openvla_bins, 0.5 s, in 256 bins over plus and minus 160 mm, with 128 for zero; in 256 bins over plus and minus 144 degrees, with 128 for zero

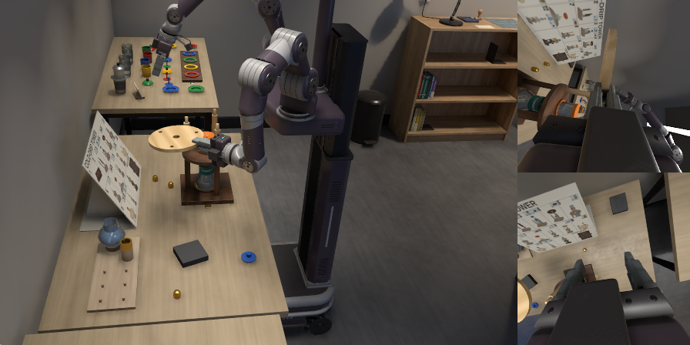R -394 -402 1920, -39 80 46, -8 -53 85, 74. L -202 -96 1632, -84 -26 47, -1 -86 -50, 11. Base. Camera 1103, 6 -85 -52

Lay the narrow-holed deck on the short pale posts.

128 128 128 128 128 128 200 126 57 170 128 169 155 0 128 128 128
